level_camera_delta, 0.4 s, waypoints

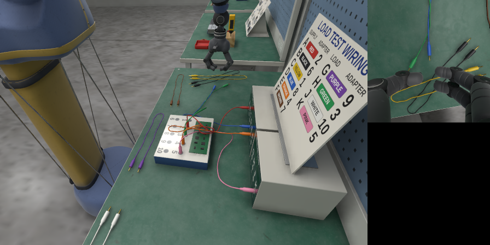R 165 519 1055, 0 100 -1, -88 0 47, 20, tips 0 -22 159, 15 21 160, -15 21 160. Base. Camera 1416, -3 65 76, 100 5 0

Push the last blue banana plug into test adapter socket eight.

R486534473504492498501t500499500i500500500m500501500 B500500500
